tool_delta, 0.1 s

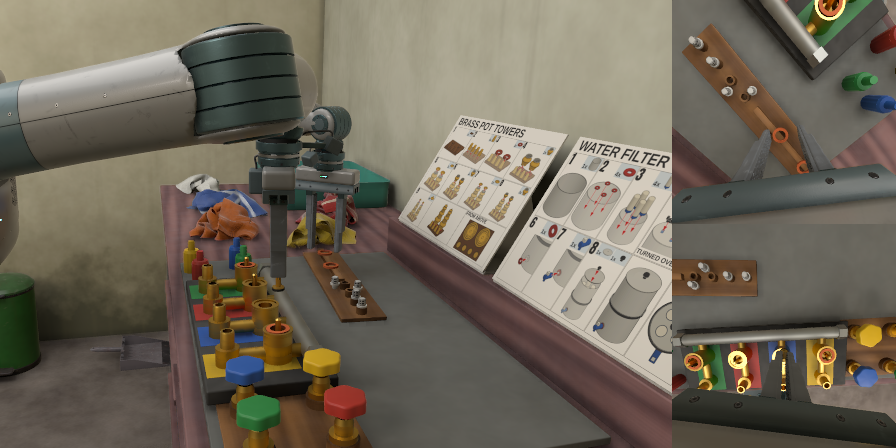R -80 313 924, 1 100 0, 9 0 -100, 7. L -11 373 1271, -1 100 -1, -95 -1 30, 49. Base. Camera 1277, 1 25 97, 100 -4 0

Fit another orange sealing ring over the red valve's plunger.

R480498514500499500493 L481490518501499500500 B500500500
